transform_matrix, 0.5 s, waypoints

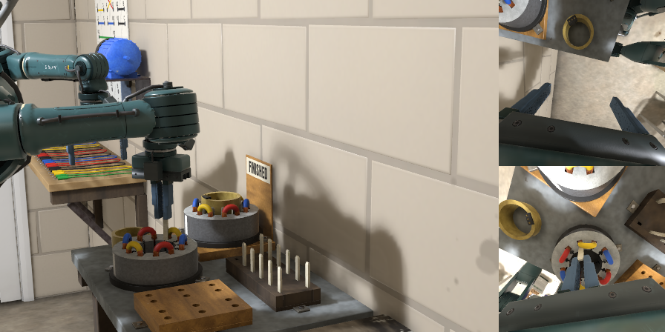R 417 -12 972, 0 1 -100, 71 -70 -1, 9. L 348 268 1047, 2 1 -100, -100 0 -2, 110. Base. Camera -1 -1438 1367, 39 90 -20, 92 -40 -2
right matrix: 0.703 0.711 0.001 0.417 0.711 -0.703 0.009 -0.012 0.007 -0.006 -1.000 0.972; gripper: 0.009
left matrix: 0.001 -1.000 0.017 0.348 -1.000 -0.001 0.008 0.268 -0.008 -0.017 -1.000 1.047; gripper: 0.110
base: 0.000 0.000 0.000

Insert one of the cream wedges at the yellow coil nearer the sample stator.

right matrix: 0.703 0.711 0.002 0.417 0.711 -0.703 0.010 -0.012 0.008 -0.005 -1.000 0.929; gripper: 0.000
left matrix: 0.001 -1.000 0.016 0.348 -1.000 -0.001 0.008 0.269 -0.008 -0.016 -1.000 1.047
